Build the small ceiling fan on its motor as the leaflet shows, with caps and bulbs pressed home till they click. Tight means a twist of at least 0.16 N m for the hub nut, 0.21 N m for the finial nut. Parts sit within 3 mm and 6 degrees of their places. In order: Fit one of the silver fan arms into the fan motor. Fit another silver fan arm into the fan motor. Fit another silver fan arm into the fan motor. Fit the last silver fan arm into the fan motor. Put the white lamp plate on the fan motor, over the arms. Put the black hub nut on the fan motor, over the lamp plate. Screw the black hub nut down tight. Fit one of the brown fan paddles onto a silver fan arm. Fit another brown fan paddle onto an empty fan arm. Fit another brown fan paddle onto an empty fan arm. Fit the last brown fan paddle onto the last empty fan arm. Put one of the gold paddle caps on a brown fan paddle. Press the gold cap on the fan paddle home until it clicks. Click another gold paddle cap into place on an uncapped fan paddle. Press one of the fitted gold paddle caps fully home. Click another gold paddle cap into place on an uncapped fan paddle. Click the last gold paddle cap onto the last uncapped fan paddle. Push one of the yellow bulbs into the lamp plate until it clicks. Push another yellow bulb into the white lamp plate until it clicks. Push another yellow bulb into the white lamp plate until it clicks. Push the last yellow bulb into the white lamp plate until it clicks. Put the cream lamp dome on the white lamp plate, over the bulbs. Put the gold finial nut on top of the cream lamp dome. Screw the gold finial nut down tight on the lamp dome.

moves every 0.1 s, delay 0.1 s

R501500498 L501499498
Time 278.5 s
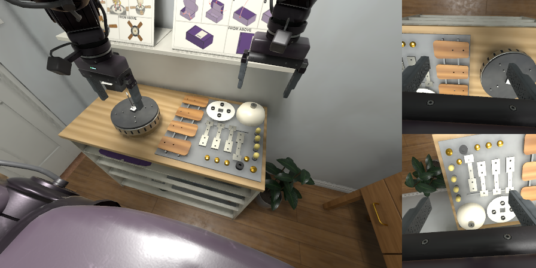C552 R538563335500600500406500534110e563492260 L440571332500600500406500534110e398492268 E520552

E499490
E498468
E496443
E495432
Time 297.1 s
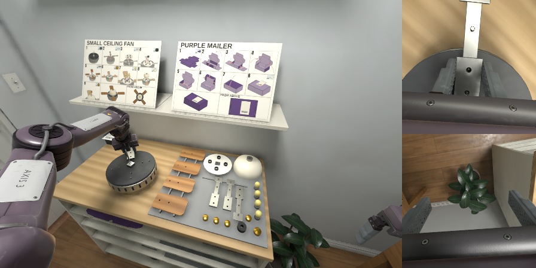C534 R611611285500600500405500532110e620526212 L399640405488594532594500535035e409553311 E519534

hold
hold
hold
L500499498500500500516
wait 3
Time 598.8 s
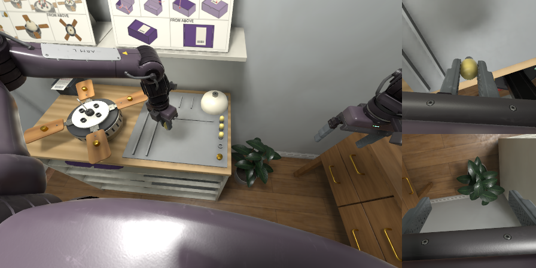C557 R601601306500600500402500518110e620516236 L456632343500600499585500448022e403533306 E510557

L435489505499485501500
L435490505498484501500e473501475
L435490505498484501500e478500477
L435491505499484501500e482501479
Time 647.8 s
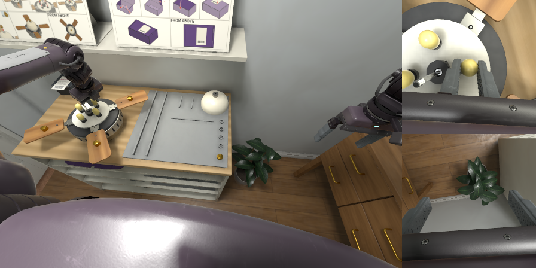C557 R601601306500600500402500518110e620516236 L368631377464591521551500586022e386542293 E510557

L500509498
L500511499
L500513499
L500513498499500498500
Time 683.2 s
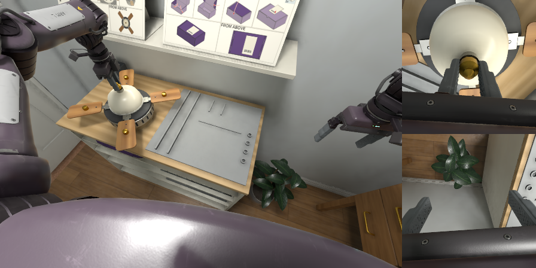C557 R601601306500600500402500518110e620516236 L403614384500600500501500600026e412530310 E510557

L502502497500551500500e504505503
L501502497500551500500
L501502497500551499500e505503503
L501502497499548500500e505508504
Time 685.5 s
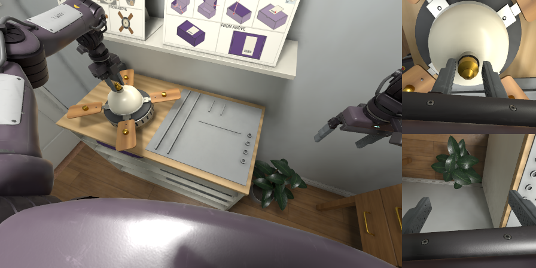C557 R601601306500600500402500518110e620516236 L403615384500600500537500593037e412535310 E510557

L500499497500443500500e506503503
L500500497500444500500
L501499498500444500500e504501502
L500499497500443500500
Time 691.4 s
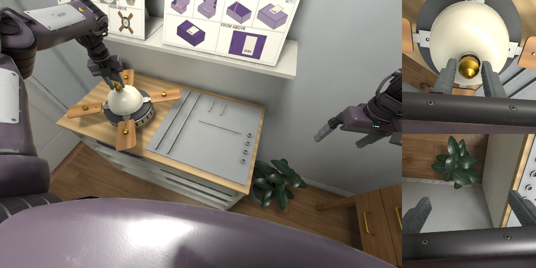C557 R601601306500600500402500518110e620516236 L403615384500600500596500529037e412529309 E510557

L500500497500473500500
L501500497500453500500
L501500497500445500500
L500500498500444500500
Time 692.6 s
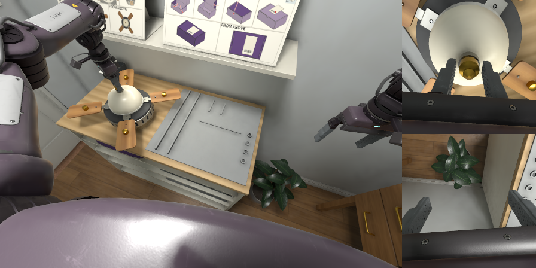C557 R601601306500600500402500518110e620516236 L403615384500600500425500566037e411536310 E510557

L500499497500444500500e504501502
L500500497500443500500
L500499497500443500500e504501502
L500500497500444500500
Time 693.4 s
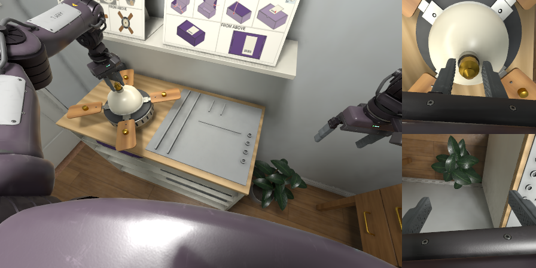C557 R601601306500600500402500518110e620516236 L403615384500600500444499417037e412536311 E510557

hold
L501499497501500500463
hold
hold
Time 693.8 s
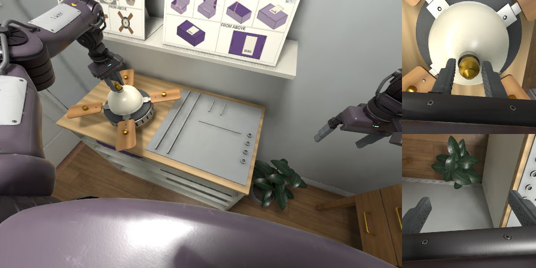C557 R601601306500600500402500518110e620516236 L403615384500600500452500412037e412537311 E510557

hold
hold
hold
hold
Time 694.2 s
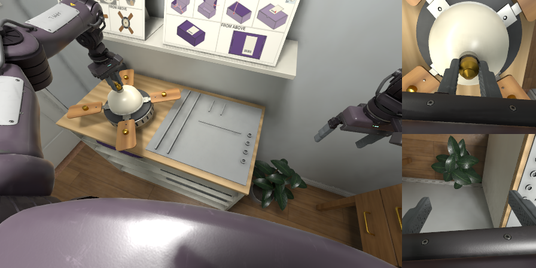C557 R601601306500600500402500518110e620516236 L403615384500600500452500412026e411537311 E510557

L500500497500514500500
L500500497500534500500
L500500497500546500500e504495501
L500500497500550500500
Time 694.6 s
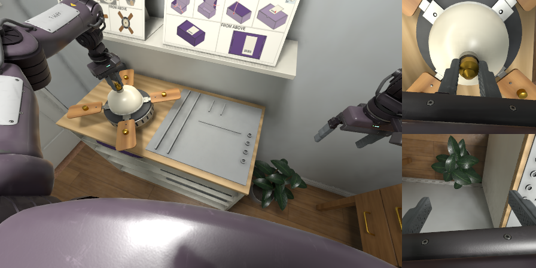C557 R601601306500600500402500518110e620516236 L403615384500600500432500427025e411536310 E510557

L500500498500550500500
L500500498500550500500
L501500498500551500500e504492500
L501500498500550500500
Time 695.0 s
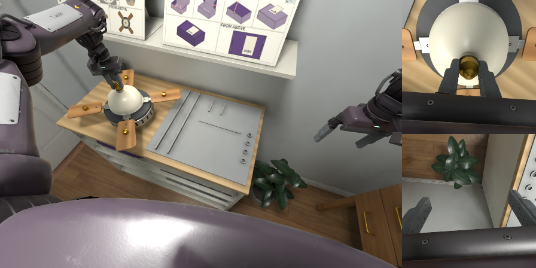C557 R601601306500600500402500518110e620516236 L403615384500600500400500495025e411533310 E510557

L501500498500550500500e505499502
L501500497500550500500
L501500497500550500500e505503503
L501500497500550500500e506506504
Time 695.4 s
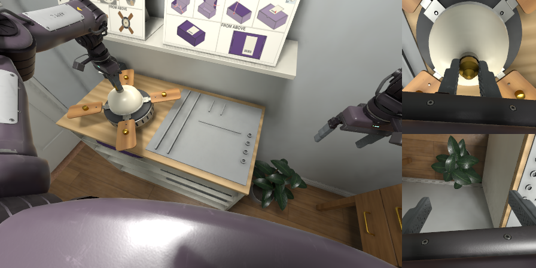C557 R601601306500600500402500518110e620516236 L403615384500600500425500566025e411530309 E510557

L501500497500550500500e504506503
L501500497500550500500
L501500497500550500500e505503503
L501500497500550500500
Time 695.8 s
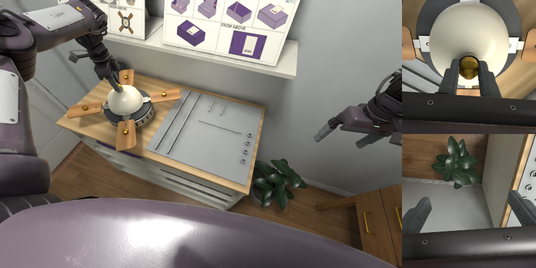C557 R601601306500600500402500518110e620516236 L403615384501600500482500598025e411530309 E510557

L501500497500550500500e505504503
L501500497500550500500
L501500497500550500500e503504502
L501500497500550500500e504506503
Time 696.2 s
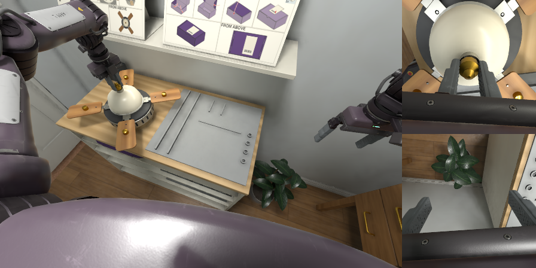C557 R601601306500600500402500518110e620516236 L403615384500600500556500583025e412530309 E510557

L501500496500536500500
L501500496500516500500
hold
hold
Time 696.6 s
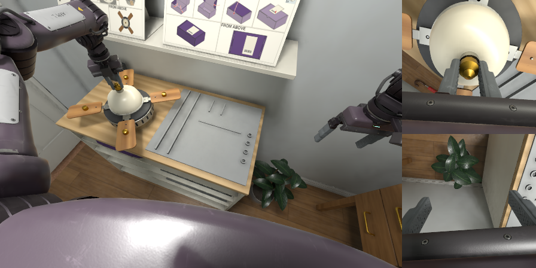C557 R601601306500600500402500518110e620516236 L403615384500600500594500535025e412530309 E510557

L501499497500500500500
hold
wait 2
L501499498500500500500
hold
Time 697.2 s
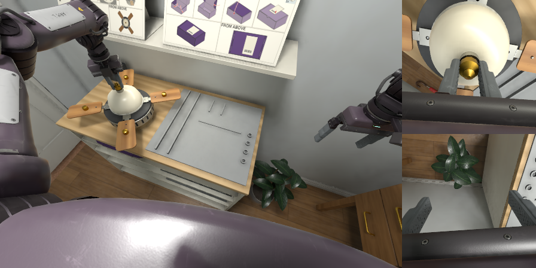C557 R601601306500600500402500518110e620516236 L403615384500600500594500534025e412530309 E510557

hold
hold
L501499498500500500500
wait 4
L501499498500500500512
hold
hold
hold
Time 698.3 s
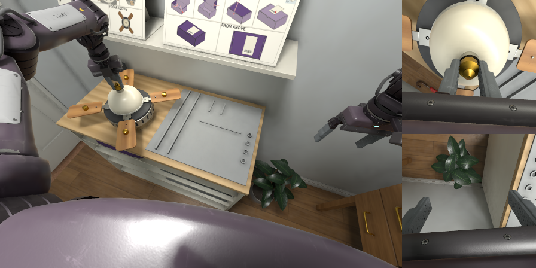C557 R601601306500600500402500518110e620516236 L403615384500600500594500533025e412530310 E510557

hold
hold
L499500497500486500500
L499500496500463500500
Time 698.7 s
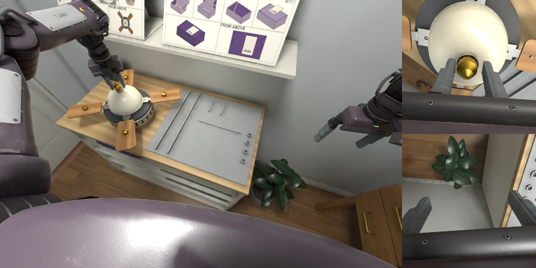C557 R601601306500600500402500518110e620516236 L403615384500600500593500536037e412530310 E510557

L500500496500448500500
L500500497500444500500
L500500498500444500500
L500499497500444500500
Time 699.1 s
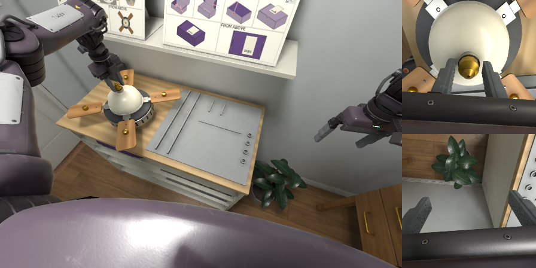C557 R601601306500600500402500518110e620516236 L403615384500600500541500591037e412534310 E510557

L501499497500445500500e503504502
L501499497500445500500e502499501
L500499497500444500500
L500499497500444500500e505504503
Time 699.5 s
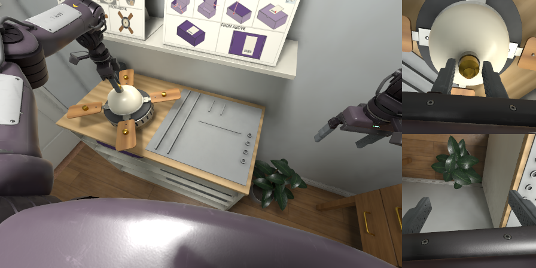C557 R601601306500600500402500518110e620516236 L403615384500600500458500591037e411535310 E510557

L501500497500444500500e504502502
L500499497500444500500e505500502
L500499497500444500500
L501499498500444500500e505503503
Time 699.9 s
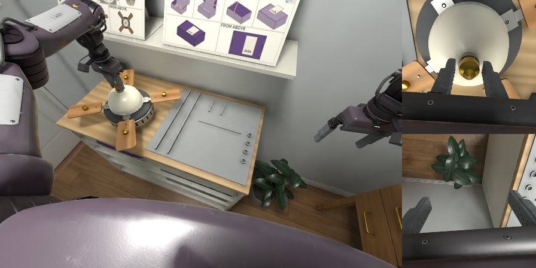C557 R601601306500600500402500518110e620516236 L403615384500600500404500528037e411535310 E510557

L500500497500444500500e504501502
L500499497500444500500e504501502
L500499497500444500500
L500499498500444500500
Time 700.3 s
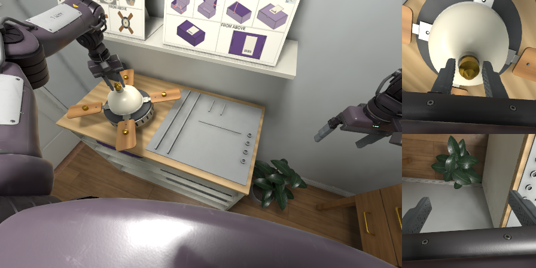C557 R601601306500600500402500518110e620516236 L403615384499600500416500445037e411535310 E510557

L500500497500456500500
L501500496500480500500
L500500496501495500500
hold
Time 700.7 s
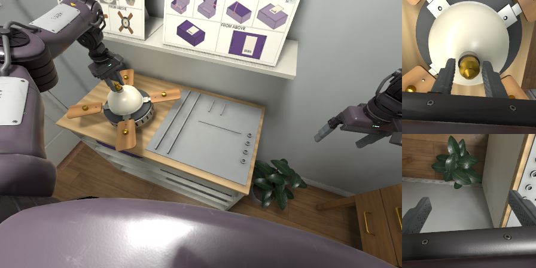C557 R601601306500600500402500518110e620516236 L403615384499600500453499412037e413538311 E510557

L500499497
hold
hold
L501500497500501500463
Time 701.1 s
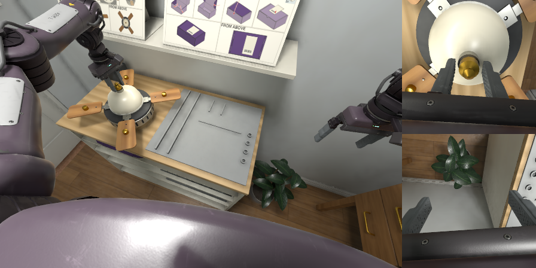C557 R601601306500600500402500518110e620516236 L403615384500600500453500411037e411538311 E510557

hold
L500499497500500500500
hold
hold
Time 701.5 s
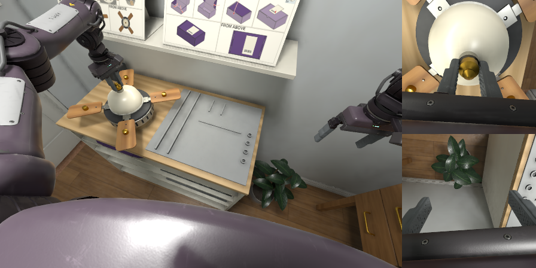C557 R601601306500600500402500518110e620516236 L403615384500600500453500412026e412538311 E510557

hold
L500499497500512500500e506498502
L500499497500533500500
L500499498500547500500
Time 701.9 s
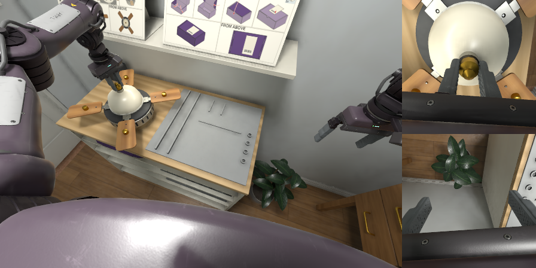C557 R601601306500600500402500518110e620516236 L403615384500600500440500420026e412537311 E510557

L501499498500550500500
L501499498500551500500e503492500
L501499498500552500500
L501499498500552500500
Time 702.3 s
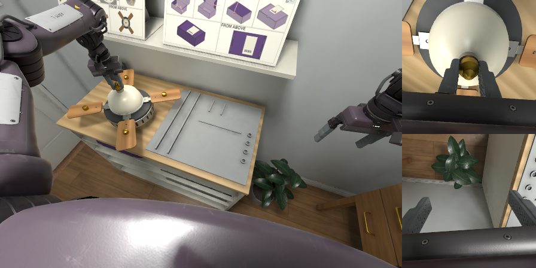C557 R601601306500600500402500518110e620516236 L403615384500600500401500484025e411534310 E510557

L501499498500551500500
L501499498500551500500
L501499498500551500500e505499502
L501499498500552500500e503504502
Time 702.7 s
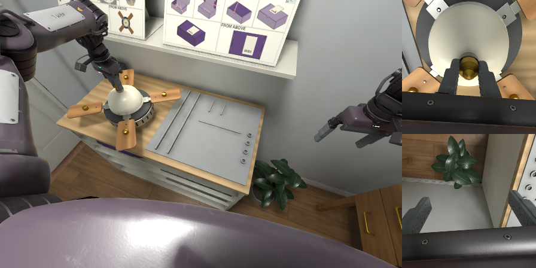C557 R601601306500600500402500518110e620516236 L403615384500600500414500550025e411530309 E510557

L501499497500551500500
L501499497500551500500e505503503
L501500497500552500500
L501500497500552500500e505504503
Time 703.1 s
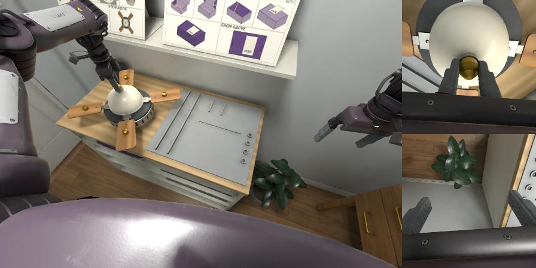C557 R601601306500600500402500518110e620516236 L403615384500600500485500599025e411530309 E510557

L501500497500551500500
L501500497500551500500e504506503
L501500497500551500500
L501500497500551500500e505504503
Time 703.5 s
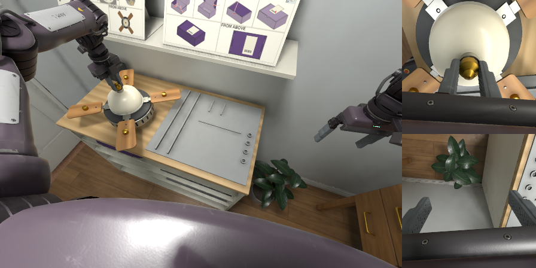C557 R601601306500600500402500518110e620516236 L403615384500600500559500580025e412530309 E510557

L501500497500552500500
L501500497500540500500e505503503
L501500497500518500500
L501500497500504500500
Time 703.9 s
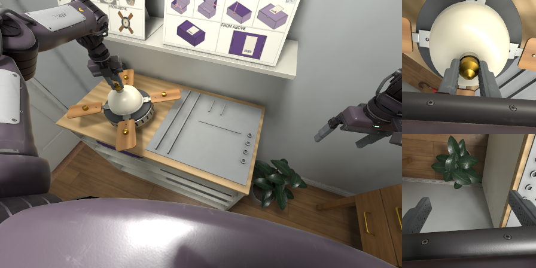C557 R601601306500600500402500518110e620516236 L403615384500600500596500528025e412530309 E510557

hold
hold
L501500497500499500511
hold
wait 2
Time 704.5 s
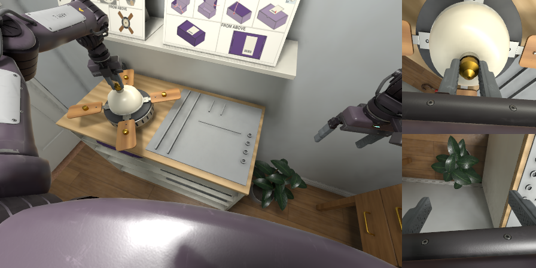C557 R601601306500600500402500518110e620516236 L403615384500600500596500527025e412530310 E510557

L500499497
hold
L499499498500487500500
L500499498500464500500
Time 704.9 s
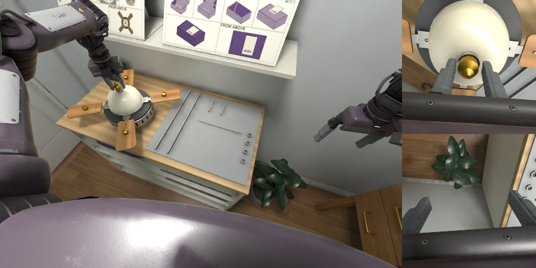C557 R601601306500600500402500518110e620516236 L403615384500600500596500527036e411530309 E510557

L500499498500448500500
L500500497500443500500
L500500497500443500500
L500500497500443500500e504507503
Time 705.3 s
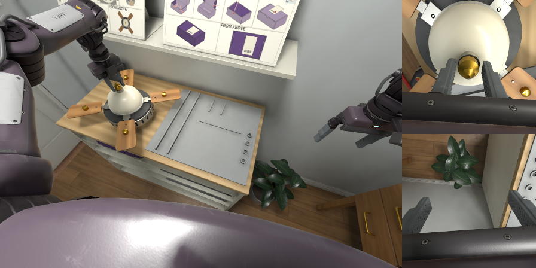C557 R601601306500600500402500518110e620516236 L403615384500600500557500582036e412534310 E510557

L500500497500442500500
L500498497500442500500e506504503
L501499497500443500500e504501502
L500499497500443500500e505500502
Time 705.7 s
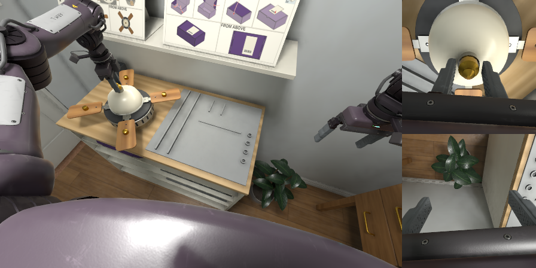C557 R601601306500600500402500518110e620516236 L403615384500600500472500596036e412536311 E510557

L500499497500443500500
L501499497500443500500e504502502
L500500497500443500500e504501502
L500499497500442500500e504501502
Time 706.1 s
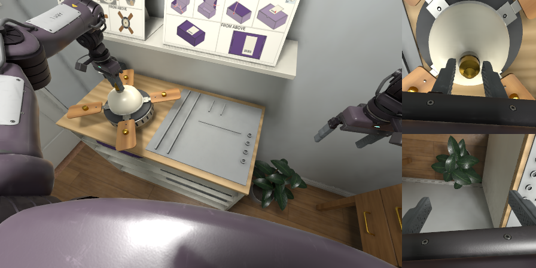C557 R601601306500600500402500518110e620516236 L403615384500600500409500540036e411536310 E510557

L500500497500442500500
L500499498500443500500e505503503
L501500497500443500500
L500499497500442500500
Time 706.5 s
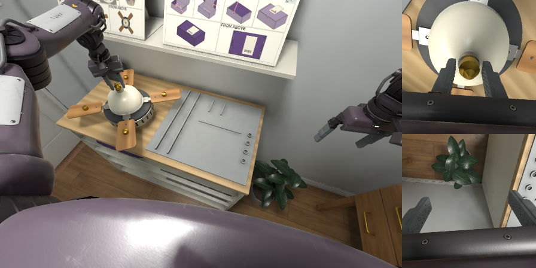C557 R601601306500600500402500518110e620516236 L403615384500600500411500455036e411536310 E510557

L500500497500455500500
L501500497500480500500
hold
hold
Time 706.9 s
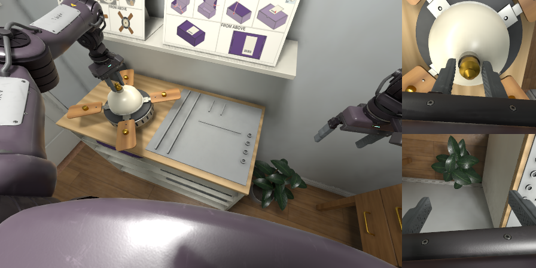C557 R601601306500600500402500518110e620516236 L403615384500600500454499411036e413538311 E510557

L500499497501500500464
hold
hold
hold
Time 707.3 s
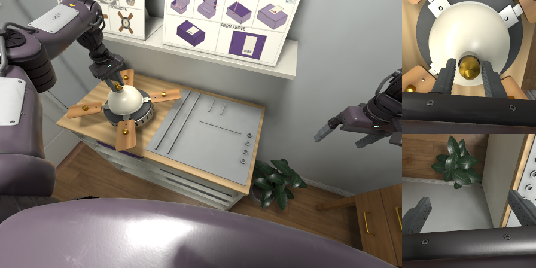C557 R601601306500600500402500518110e620516236 L403615384499600500454500411032e412538311 E510557

hold
hold
L501499497500504500500
L501499497500522500500
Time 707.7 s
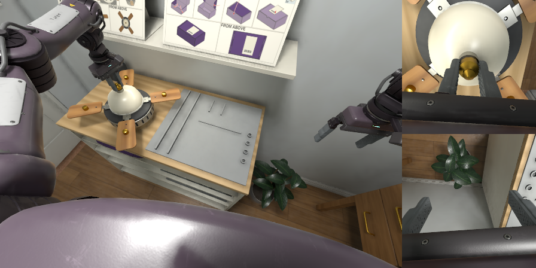C557 R601601306500600500402500518110e620516236 L403615384499600500453500412025e412538311 E510557

L501499497500541500500e504495501
L501499497500550500500
L501499497500551500500
L501499498500551500500
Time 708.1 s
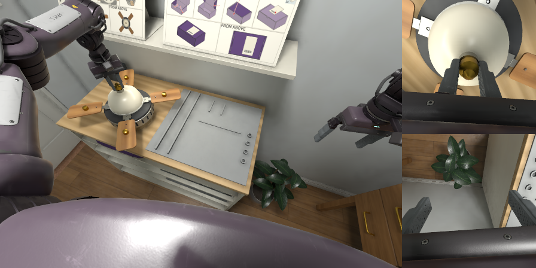C557 R601601306500600500402500518110e620516236 L403616384500600500411500455025e411536310 E510557

L501499498500552500500e506492501
L501499498500552500500
L501499498500551500500
L501499497500551500500
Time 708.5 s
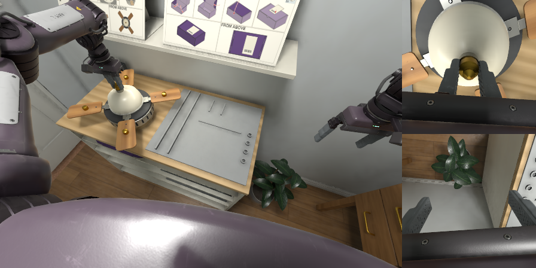C557 R601601306500600500402500518110e620516236 L403615384500600500403500522025e411532310 E510557

L501499497500552500500e506500503
L501499497500552500500e506505504
L501499497500551500500
L501499497500551500500e505504503
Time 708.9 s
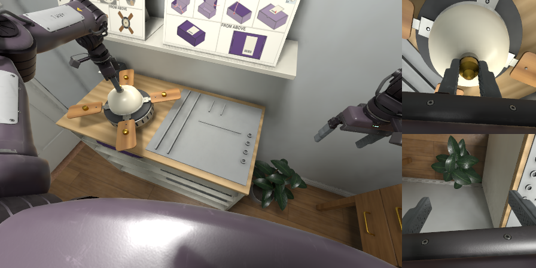C557 R601601306500600500402500518110e620516236 L403615384500600500456500590025e411531309 E510557

L501499497500551500500
L501499497500551500500e505504503
L501499497500552500500
L501500497500552500500e505503503
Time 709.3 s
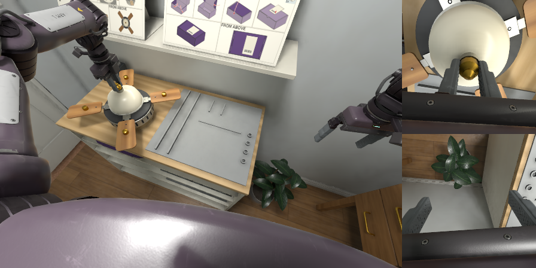C557 R601601306500600500402500518110e620516236 L403615384500600500533500595025e411531309 E510557

L501500497500551500500e505504503
L501500497500551500500e505505503
L501500497500548500500e504506503
L501500497500529500500
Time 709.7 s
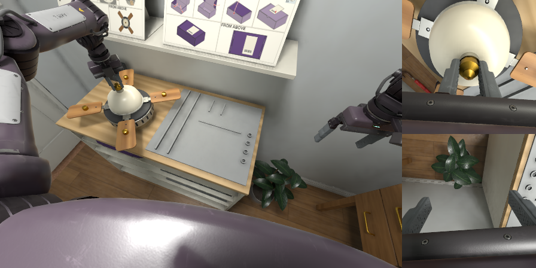C557 R601601306500600500402500518110e620516236 L403615384500600499590500544025e412530309 E510557

L501500497500510500500
hold
hold
L501500497500499500512
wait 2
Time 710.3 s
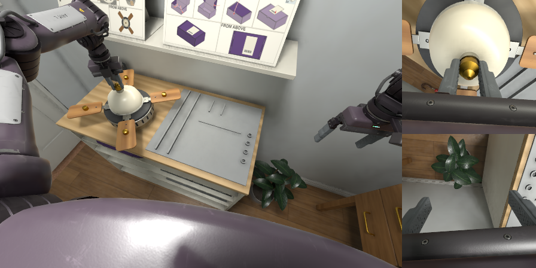C557 R601601306500600500402500518110e620516236 L403616384500600499596500527025e412531310 E510557

hold
L500499497
hold
L499499498501496500500
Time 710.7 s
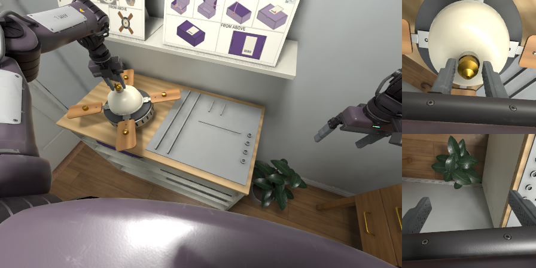C557 R601601306500600500402500518110e620516236 L403616384500600499596500528037e412531310 E510557

L500499498501476500500
L500499498500454500500
L500500498500444500500
L501500498500442500500
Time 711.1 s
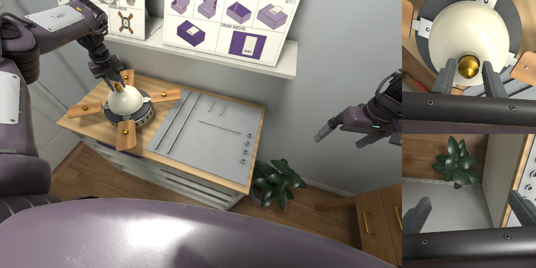C557 R601601306500600500402500518110e620516236 L403616384500600500580500560037e411533310 E510557

L500499497500442500500
L500499497500443500500e505505503
L500500497500443500500e504501502
L500499497500443500500
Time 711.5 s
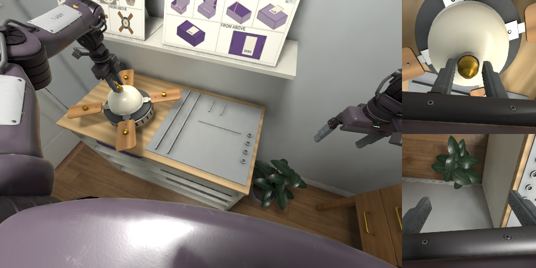C557 R601601306500600500402500518110e620516236 L403616384500600500504500600037e412536310 E510557

L500499497500443500500e503502502
L501500497500443500500
L500499497500443500500e504501502
L500500497500442500500
